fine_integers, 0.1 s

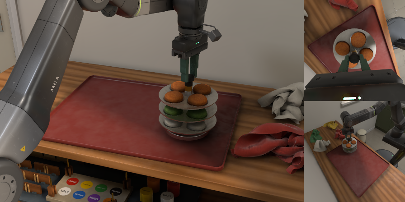R 369 592 193, 0 0 -100, -48 -88 0, 32. Base. Camera 502 -521 702, -19 86 -47, 98 21 -1
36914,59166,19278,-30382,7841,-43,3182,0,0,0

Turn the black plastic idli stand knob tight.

36826,59147,19187,-27726,14731,-55,0,-23,-1,0
